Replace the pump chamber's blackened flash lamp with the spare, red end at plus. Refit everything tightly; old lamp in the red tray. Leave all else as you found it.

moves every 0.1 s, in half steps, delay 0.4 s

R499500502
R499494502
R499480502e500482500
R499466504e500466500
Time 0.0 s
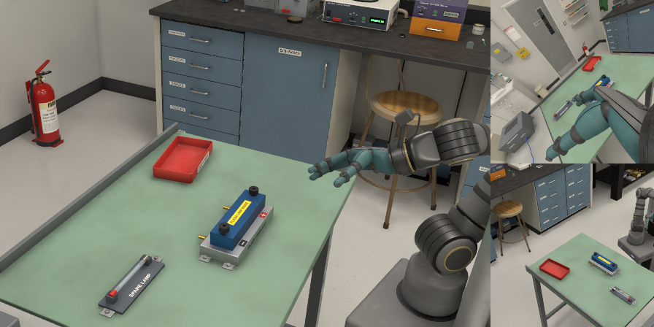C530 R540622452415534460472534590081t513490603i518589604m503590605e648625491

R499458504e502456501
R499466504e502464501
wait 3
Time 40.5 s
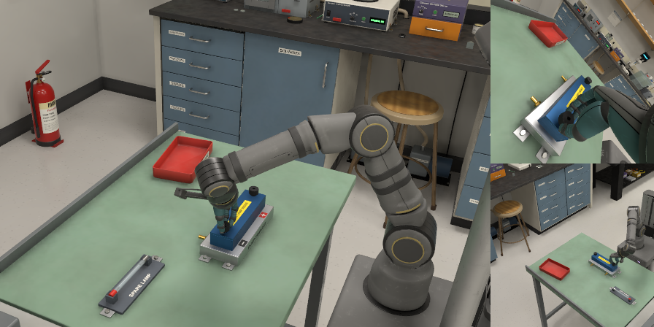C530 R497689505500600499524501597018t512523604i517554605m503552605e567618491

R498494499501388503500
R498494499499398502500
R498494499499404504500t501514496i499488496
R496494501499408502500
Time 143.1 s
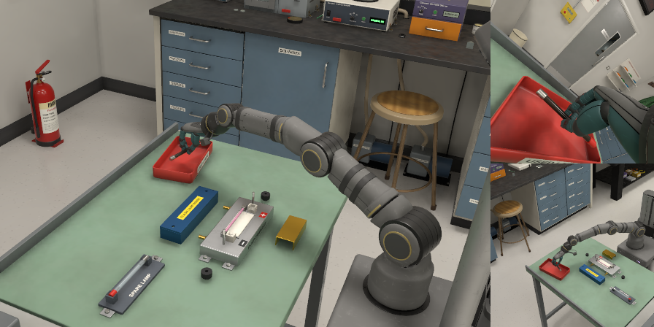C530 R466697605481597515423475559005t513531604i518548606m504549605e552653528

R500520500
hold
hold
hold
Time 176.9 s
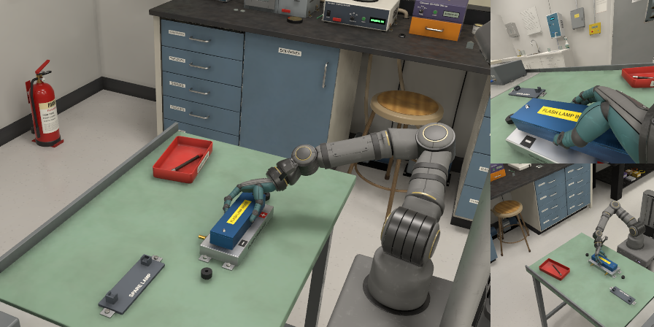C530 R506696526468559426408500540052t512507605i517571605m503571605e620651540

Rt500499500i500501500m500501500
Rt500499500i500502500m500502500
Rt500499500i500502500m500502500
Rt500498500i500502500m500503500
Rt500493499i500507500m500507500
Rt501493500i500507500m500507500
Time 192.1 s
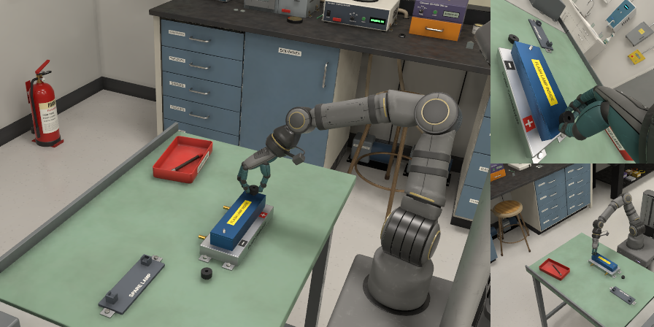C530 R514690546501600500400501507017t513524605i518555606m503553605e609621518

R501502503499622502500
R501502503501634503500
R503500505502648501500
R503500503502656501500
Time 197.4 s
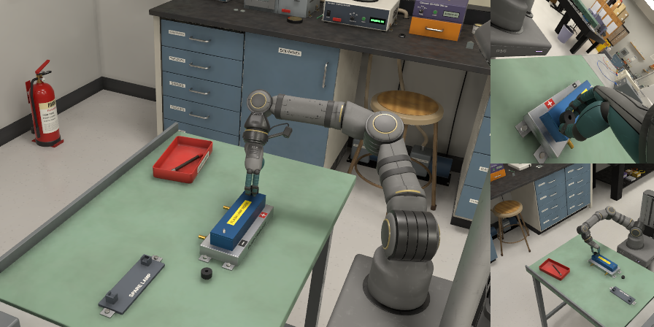C530 R514690546500600501472501404018t512523604i518555605m504554605e591645542

R501498503499650502500
R501498503499636502500
R501500504499624502500e431440343
R501504504500616500500
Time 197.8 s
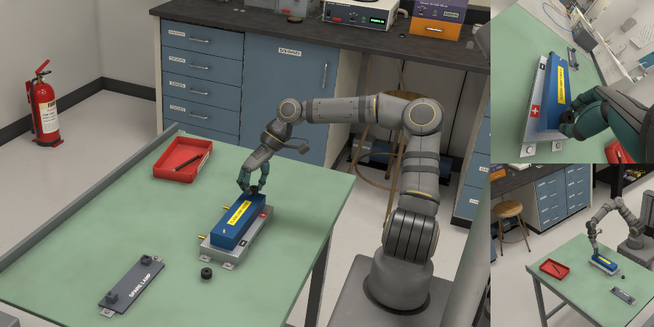C530 R514690546501600501409501459018t512523604i518555605m503553605e607629529

R501504503500610500500
R501504503498608499500
R501502503499618502500
R501502504501630503500
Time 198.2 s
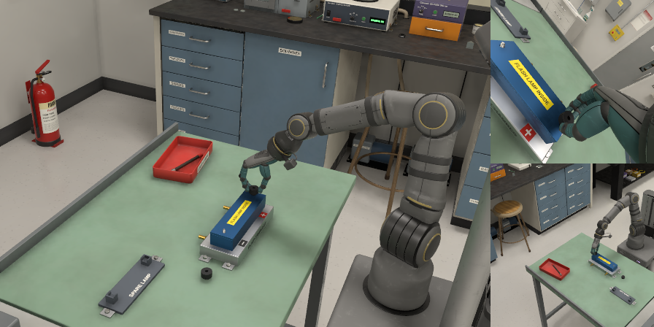C530 R514689545500600500406500535017t513524604i518555605m503553605e602613501

R501500504502644501500
R501500504502654501500
R503500503503662499500
R504500501503664499500
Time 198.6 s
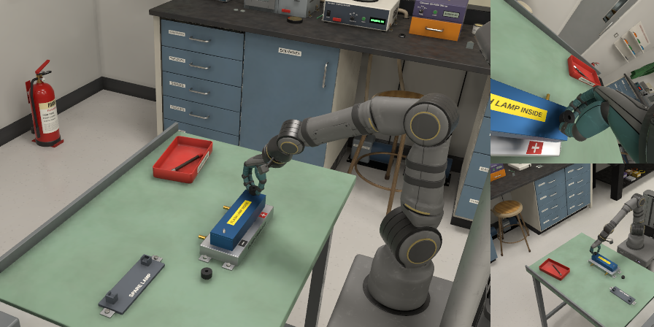C530 R515690545501600499443501582017t513525604i518556605m503553605e594611490

R502500501501664498500
R503500499500662500500
R501500498500642500500
R501500498498610499500t502515496i499494498m501498499
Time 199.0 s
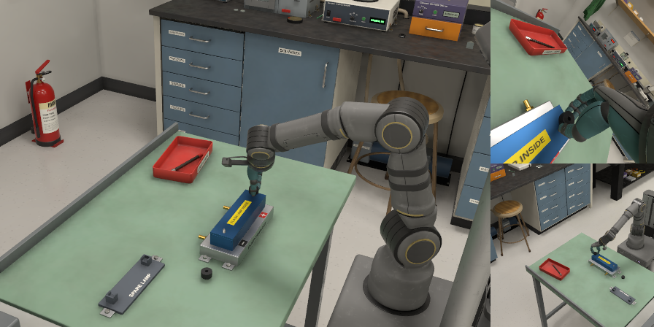C530 R514690546500600499520501598017t513523604i518554605m503552605e577614487

R501500498498570499500t501507499i500497499m500499500
Rt501500500i500501500m499500500
R500500500498510499500t501499500m500501500
R500498500500494500500t501499500i500502500m500502500
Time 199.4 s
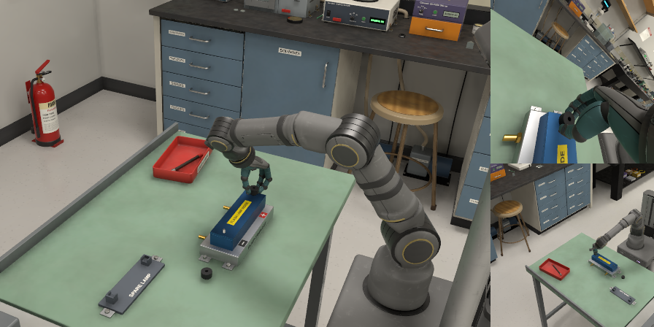C530 R515690546500600501588500547017t512522604i518553605m503551604e556624488

R500496500499470502500t500498500i500502500m500503500
R500496500499446502500t500497500i500504500m500504500
R500496500499410502500t500496500i500504500
R500498500500378500500
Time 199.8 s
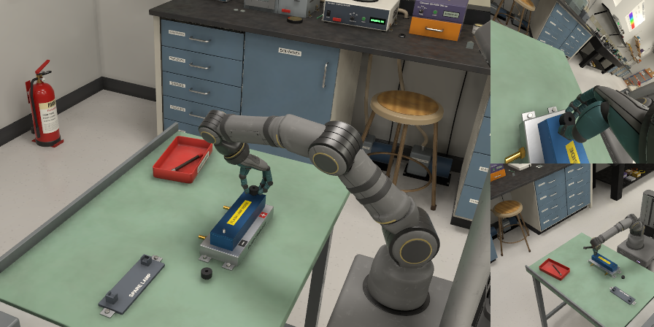C530 R515691546500600500598500519020t512520604i518554605m503552605e551629491

R500498500500354500500t501500500i500502500m500504500
R500498500500344500500t500501500i500502500
R500500500500340500500m500503500
R498500499500338500500
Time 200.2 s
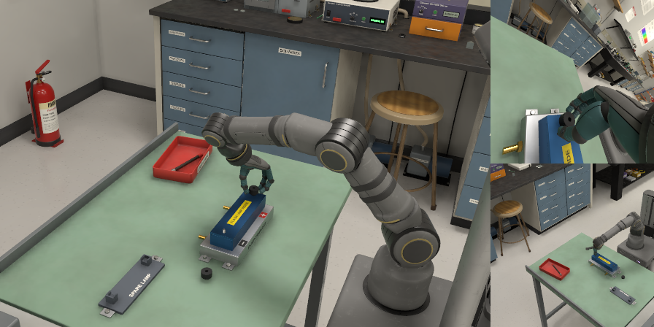C530 R515690546500600500591500542027t512517604i518558605m503556605e555625489

R498502499500346500500
R498500499500358500500
R498500499502370501500
R497498501501382503500e562500528
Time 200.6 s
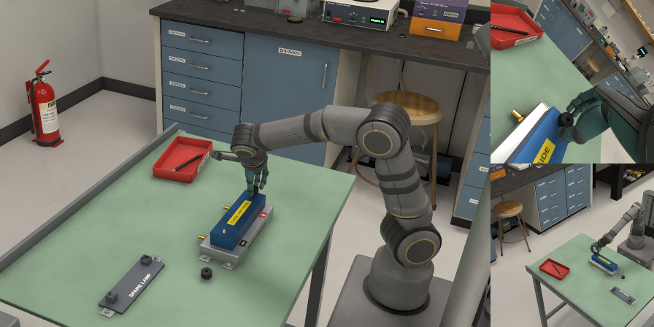C530 R515690546500600500531500595030t513517604i518560605m503560605e574615486

R499496504501390503500
R497494503501394503500e553512570
R499496504502382501500
R499500504502368501500
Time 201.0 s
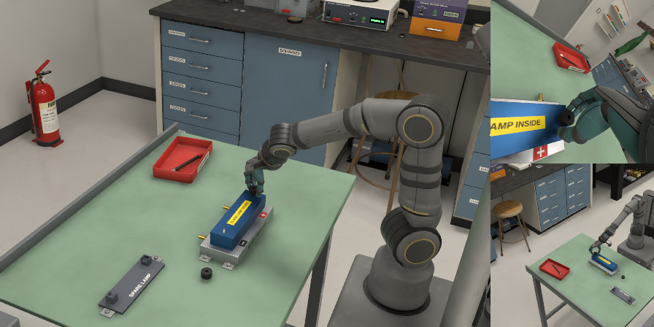C530 R515690545501600499452502588031t512517604i518560605m503560605e592611490

R499508502500352500500
R499512502500342500500
R499512502500338500500
R499510502500338500500
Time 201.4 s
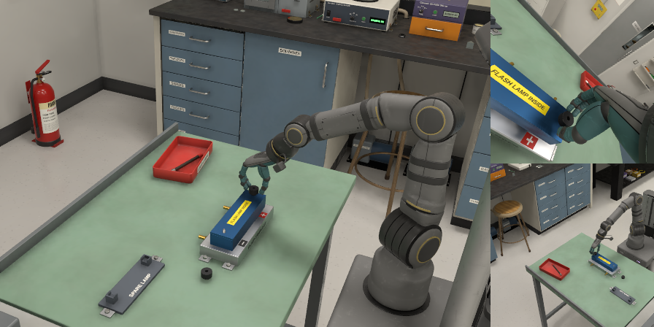C530 R514689546500600500411500545031t512517604i518560605m503560605e601612499

R500506500500338500500
R500506500501340498500t500502500m500499500e375588567
R501502498500358500500t500505500i500497500m500496500
R501500498498384499500
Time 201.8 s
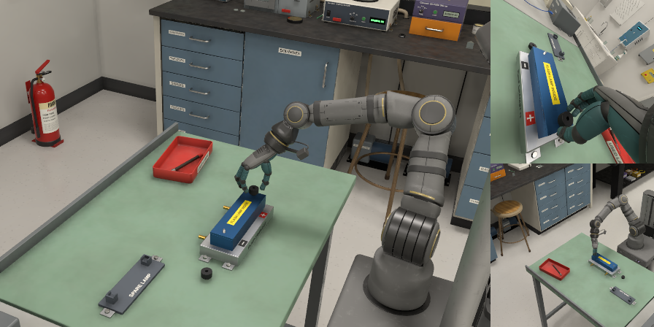C530 R514689546500600500407500464031t512517604i518560605m503560605e609629529

R501498498498422499500t500504500i500497500m500496500
R500498500501458498500t500504500i500497500m500496500
R500498500t500499500i500497500m500496500
Ri500497500m500496500
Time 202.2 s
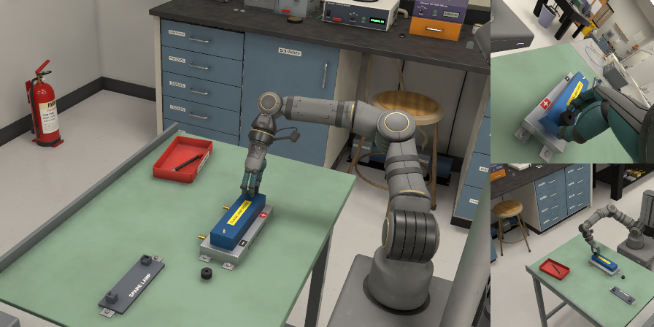C530 R514690546500600500458500409029t512518604i518560605m503560605e593645543

Rt500503499i499500500m501500500
Rt501510498i499497499m501499499
R500498500500516500500t501515496i499493498m500497498
R500498500500552500500t501515496i500491498m500495498
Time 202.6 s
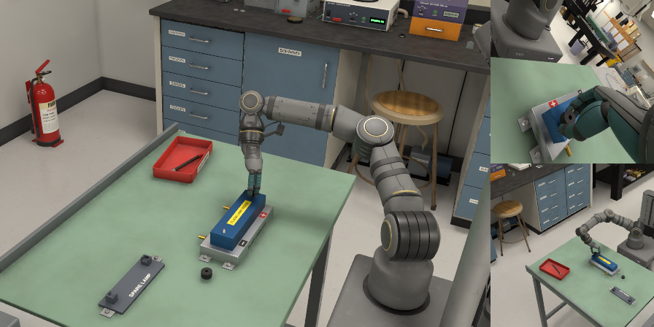C530 R514690546500600499500499400021t513522604i518557605m503555605e583649543

R500498500500592500500i500491497m500494498
R500498500500628500500t502515496e614438472
R500498500499648502500i499491497
R502498501499658502500
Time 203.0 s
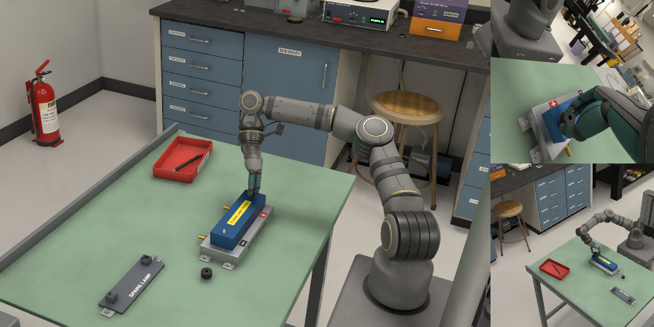C530 R514690546500600500499500400019t513524604i517556605m504554605e583649543

R502498501499660502500
R500498500499662502500
R499496502499658502500
R499496502499646502500
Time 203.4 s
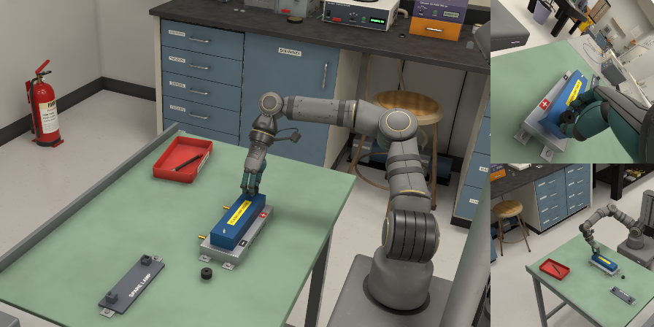C530 R514690546501600501453501412017t512524604i518555605m503553604e599641540

R501498503499634502500e427418321
R501502503500622500500e428450357
R499506502500612500500
R500506500498608499500
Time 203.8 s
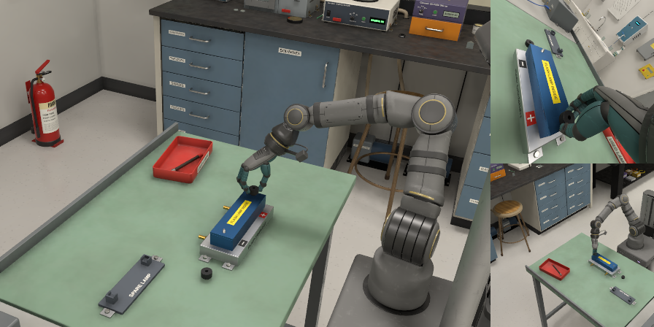C530 R514690546501600500400501491018t512524604i517555605m503553605e609622520

R499504502499612502500
R499502502499626502500
R499502502502640501500t503514495i500490497m500497499
R499502502502652501500
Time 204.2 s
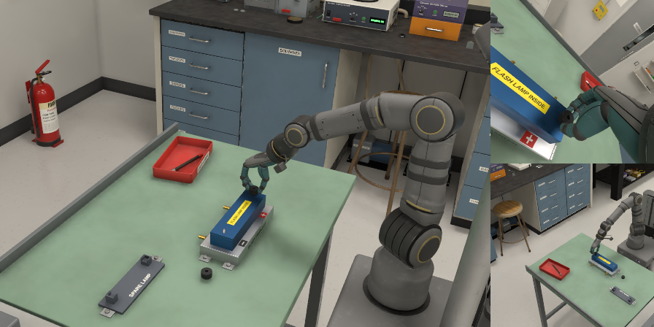C530 R515690546501600500418500557017t512525604i517556605m503552604e598612495

R499502502503658499500
R499500502502662501500
R500500500503662499500t504516495i499492498m500499500e358562496
R500500500500664500500
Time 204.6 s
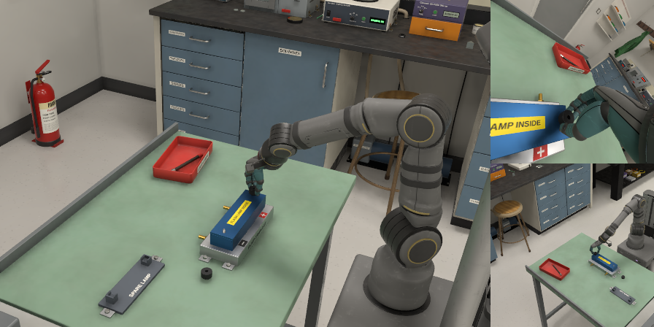C530 R515690546500600499470501595017t512524604i518555604m503552604e589611489

R500502500500652500500
R500502500498624499500
R500500500498586499500t503510498i500496499
R499500502498548499500t500502500i500499500m500499500
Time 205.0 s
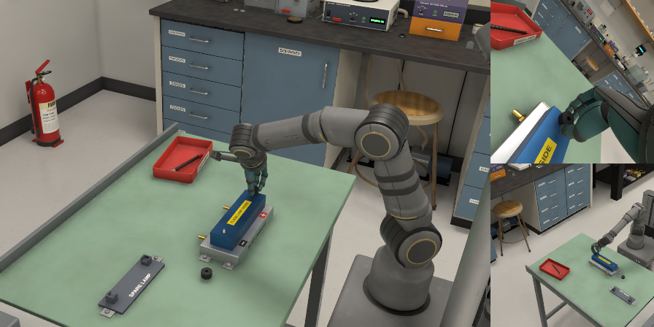C530 R515690546500600500553500585017t511523604i518554604m503551604e567617485

R501500503498520499500t500499500i500501500m500501500
R499500502500500500500t501499500i500502500m500502500
R500498500499480502500t501499500i500502500m500503500
R500496500499456502500t501498500i500503500m500503500
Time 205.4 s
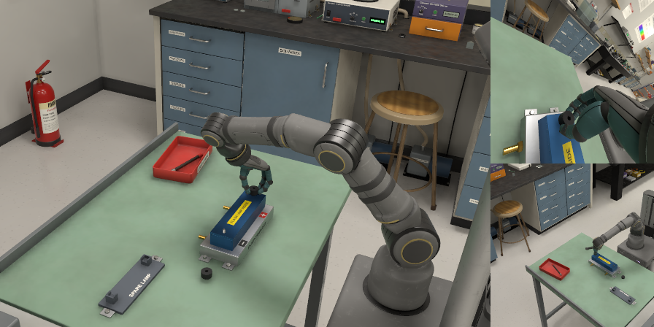C530 R514690545500600500596500528017t511523604i518554604m503551604e552628490

R500496500499426502500t501497500m500503500
R502496501500390500500i500501500
R499498502500362500500i500501500m500504500
R499498502500346500500t501500500i500502501m500504501
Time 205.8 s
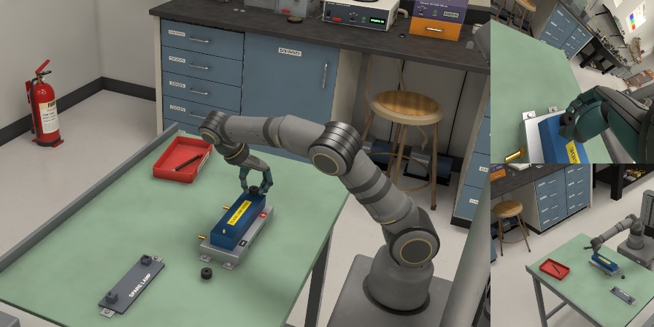C530 R515691546500600500598500522022t511520604i518556604m503553604e551629491

R500500500500340500500i500503501m500504501
R498500499500340500500
R499500497500344500500
R498500499502356501500
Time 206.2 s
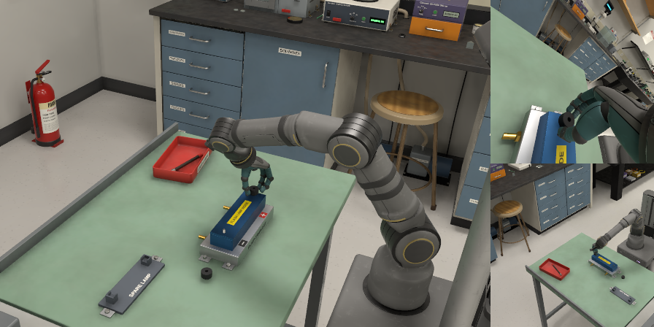C530 R515690546500600500575500567027t511517604i518558604m503557604e561621486

R498500499502370501500
R498500499499382502500m501501500
R497498501501390503500e550502529
R497496503501396503500e546506546
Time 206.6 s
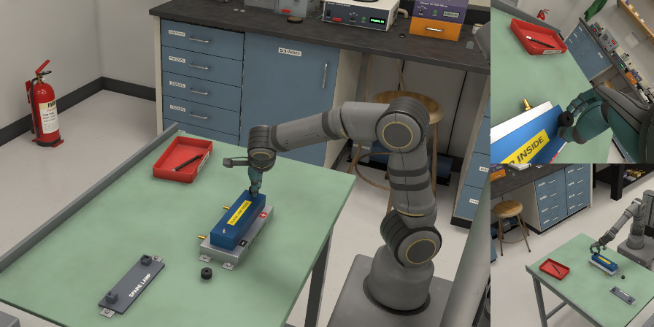C530 R515690546500600499496501600030t512518604i518560605m503560605e583612488

R498494506504392501500
R499496504502382501500
R499502504500370500500
R499510502498356499500
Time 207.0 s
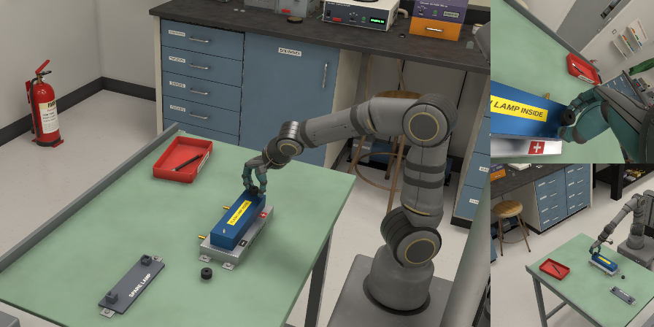C530 R515691545501600499434501575030t512518604i518560605m504561605e595611491

R499512502501346498500
R500510500500340500500
R500508500500340500500
R500506500500338500500
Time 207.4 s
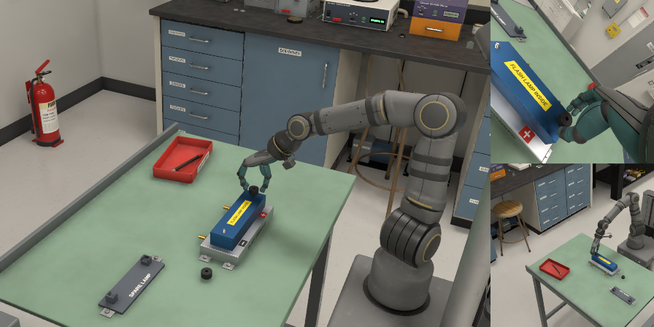C530 R514689546500600500403499522031t512518604i518560605m504561605e605615507

R500504500500342500500t501502500i500497500m500497500
R500502500500362500500t501505500i500495500m500495500e378560532
R501500498500390500500i500495500
R501498498501430498500t500504500i500494500m500495500
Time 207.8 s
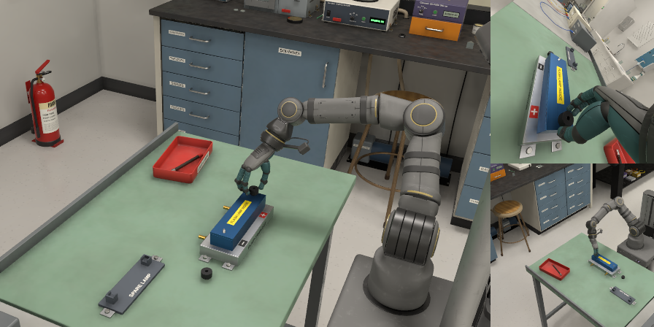C530 R514690546500600500419500441031t512518604i518560605m504561605e606635535

Rt500503500i500499500m500495500
Rt500499500m500495500
Rm500495500
Rt500504499i500494499m500499499
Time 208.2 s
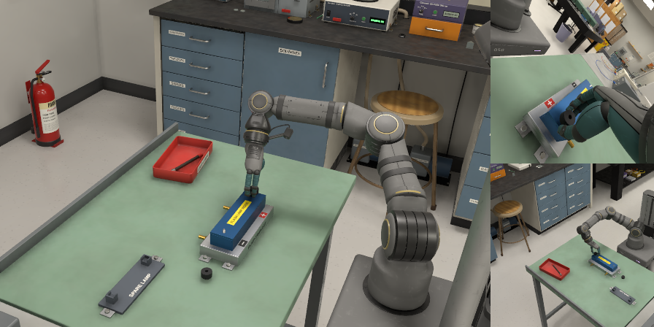C530 R514691546499600500485500401023t513521604i518557606m504557605e588647543

Rt500511498i500491498m500498498
R499500502500522500500t500508498i500493498
R499498502500560500500t500509498i499493498m500497499
R499498502500602500500t501510498i499492498
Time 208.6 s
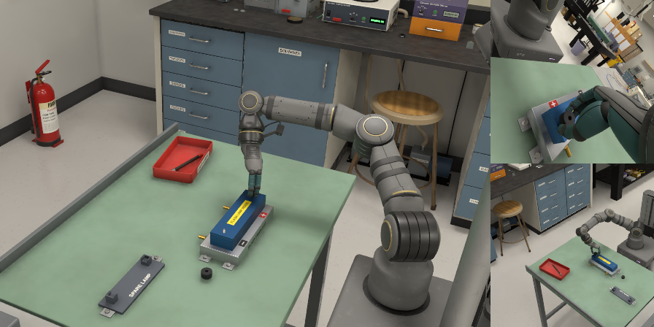C530 R514690545500600500501500400021t513521604i518556606m504553606e583648543

R501498503500632500500m500496499
R501498503499650502500t502512497i499490497
R499498502499660502500t502513496i499489496m500495498e605396410
R499498502499664502500t502515496i499487496m500494498
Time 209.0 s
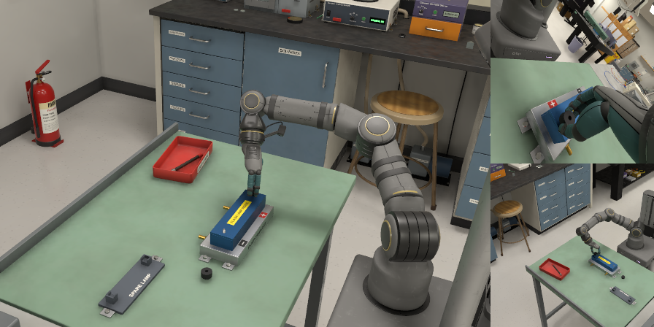C530 R514690545500600500491500400019t512523604i518555606m504553605e586647543

R501498503499664502500i499488496
R501498503499656502500m500495498
R503498503499642502500m500496498
R503500503499628502500e429430330
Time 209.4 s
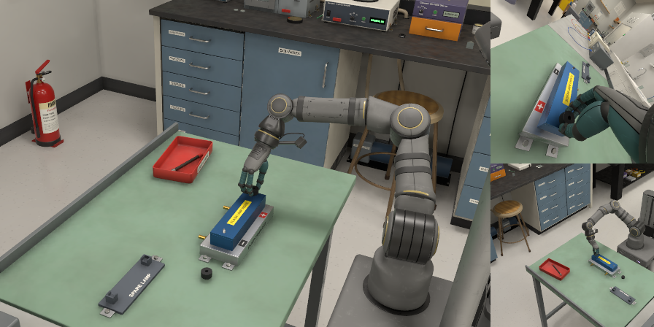C530 R514690546500600501425501434018t512523604i518555606m504553605e604636536

R501504503500618500500
R502508501498608499500
R502508501498604499500
R502506501498610499500
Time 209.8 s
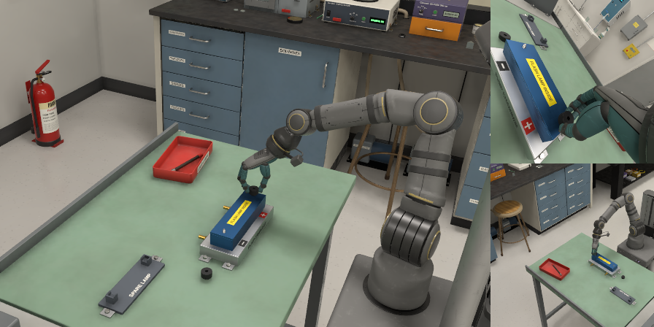C530 R514690546500600500401500514018t512523605i518554606m503552605e605616510

R502504501500624500500
R501502503502638501500
R501502503504650501500
R499502502503658499500
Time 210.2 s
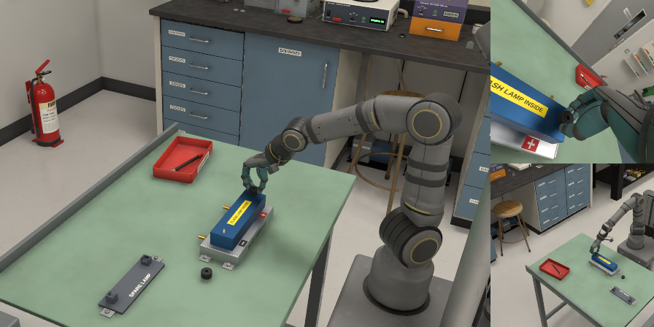C530 R514690546500600500427501569017t512524604i518555606m503552604e596611492

R500502500503662499500t503515495m500499500
R500502500501664498500
R500502500501664498500
R500502500500652500500
